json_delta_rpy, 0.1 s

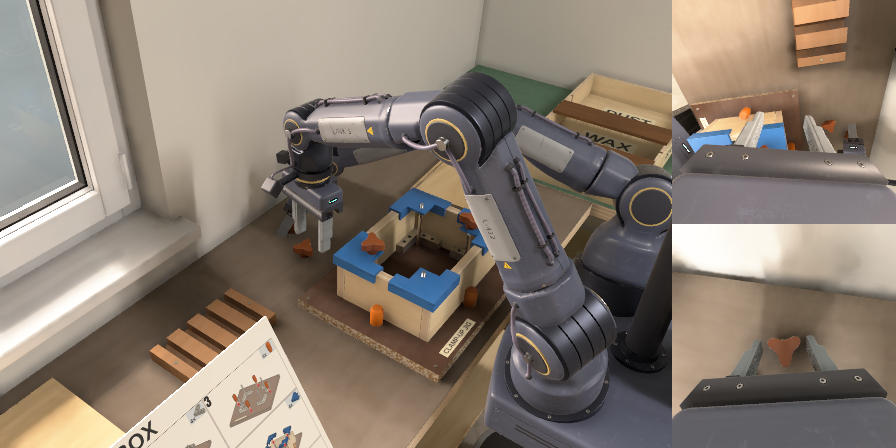R 732 10 14, 43 10 -90, 23 -97 1, 63. L 516 196 193, 1 0 -100, 97 -22 1, 58. Base. Camera -67 907 908, 48 -64 -60, -80 -60 1

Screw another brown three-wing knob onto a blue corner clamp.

{"right": {"grip": 0.27}}
